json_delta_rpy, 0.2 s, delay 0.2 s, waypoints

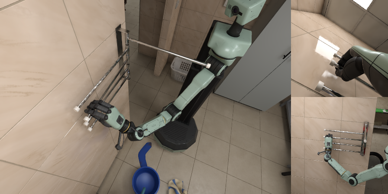R 689 -489 1338, 11 -99 9, -1 9 100, 0, tips 20 50 147, 27 65 149, 5 65 149, -16 68 146. Camera 893 -164 1931, -54 -18 -82, -41 91 7

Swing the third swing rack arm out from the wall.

{"arm": {"position": {"x": -10.5, "y": 89.2, "z": -3.7}, "rotation": {"roll": 4.2, "pitch": 0.6, "yaw": 2.0}, "grip": 0.03, "thumb": {"thumb_x": -1.0, "thumb_y": -5.0, "thumb_z": 2.0}, "index": {"index_x": 0.0, "index_y": 3.0, "index_z": 1.0}, "middle": {"middle_x": 0.0, "middle_y": 2.0, "middle_z": 1.0}, "ring": {"ring_x": 0.0, "ring_y": -0.1, "ring_z": 0.0}}}
